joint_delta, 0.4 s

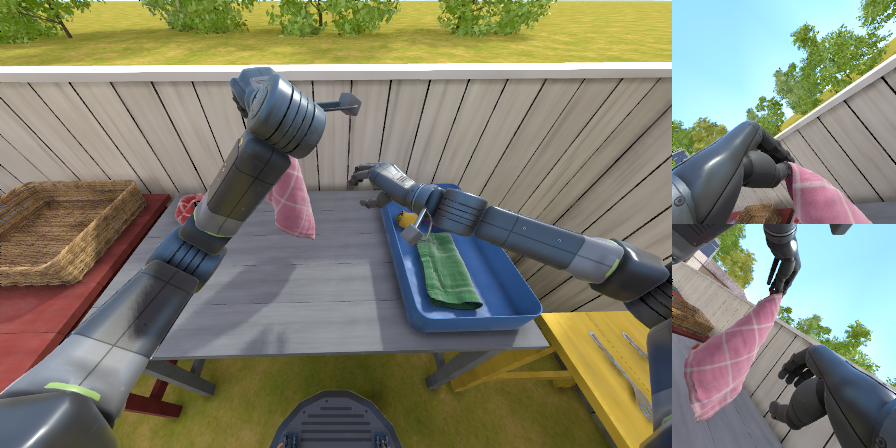R joints 73 53 -76 116 24 -20 55, 527 -57 1051, 50 50 -71, 50 50 71, 34, tips 15 22 124, 21 71 126, 4 71 125, -13 72 122, -28 74 109. L joints 70 9 -41 109 -22 -110 41, 565 133 1217, 64 30 -71, -64 -30 -70, 0, tips 17 -44 124, 22 -52 126, 6 -46 125, -12 -47 122, -27 -49 110. Torso joints 290. Base. Head 0 43. Camera 96 -1 1383, 70 0 -71, 0 -100 0

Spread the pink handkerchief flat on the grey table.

R500500500500500500500501t500499500i500500500m500500500r500500500l500500500 L500501501500501501500500t503466481i497523490m499510495l500500500 B500500500
